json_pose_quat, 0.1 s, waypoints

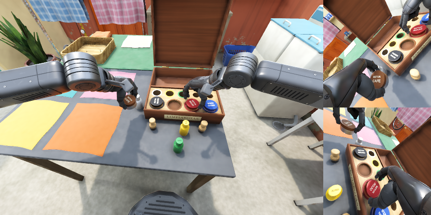R 515 -91 894, 0 0 -100, 74 67 0, 61, tips 15 9 124, 24 84 126, 6 85 125, -10 40 66, -22 39 60. L 473 172 918, 0 0 -100, -96 27 0, 48, tips 15 -16 124, 24 -79 125, 6 -79 125, -10 -43 56, -22 -42 51. Base. Head 5 42. Camera 143 8 1282, 64 6 -77, 9 -100 -1
{"right": {"position": [0.515, -0.091, 0.894], "rotation": [0.001, -0.408, -0.913, -0.001], "gripper": 0.061, "thumb": [0.015, 0.009, 0.124], "index": [0.024, 0.084, 0.126], "middle": [0.006, 0.085, 0.125], "ring": [-0.010, 0.040, 0.066], "little": [-0.022, 0.039, 0.060]}, "left": {"position": [0.473, 0.172, 0.918], "rotation": [0.000, -0.606, 0.796, 0.001], "gripper": 0.048, "thumb": [0.015, -0.016, 0.124], "index": [0.024, -0.079, 0.125], "middle": [0.006, -0.079, 0.125], "ring": [-0.010, -0.043, 0.056], "little": [-0.022, -0.042, 0.051]}, "base": [0.000, 0.000, 0.000], "head": [0.086, 0.735]}

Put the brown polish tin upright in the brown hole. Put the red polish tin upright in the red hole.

{"right": {"position": [0.513, -0.090, 0.911], "gripper": 0.044, "thumb": [0.015, 0.019, 0.124], "index": [0.024, 0.074, 0.126], "middle": [0.006, 0.075, 0.125], "little": [-0.021, 0.039, 0.060]}, "left": {"position": [0.482, 0.150, 0.920], "rotation": [0.000, -0.574, 0.819, 0.001], "gripper": 0.034, "thumb": [0.016, -0.032, 0.121], "index": [0.024, -0.071, 0.124], "middle": [0.006, -0.071, 0.123]}, "head": [0.097, 0.736]}
